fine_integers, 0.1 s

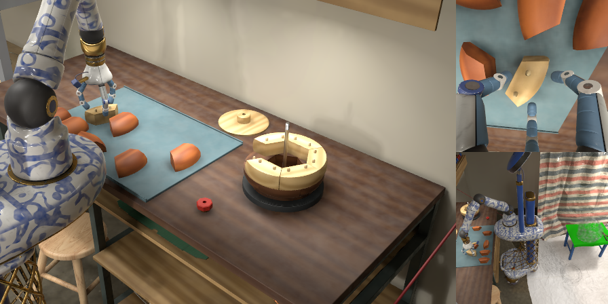R 453 300 53, 0 0 -100, 33 94 0, 73, tips 0 -45 146, 38 22 146, -38 22 146. Base. Camera -466 -1073 918, 63 56 -54, 67 -74 1
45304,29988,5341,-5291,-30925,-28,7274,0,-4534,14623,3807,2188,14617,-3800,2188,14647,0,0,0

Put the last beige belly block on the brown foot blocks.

45344,30024,3467,-5268,-30944,-55,7630,0,-4640,14615,4012,2300,14609,-4009,2286,14641,1,-11,-1
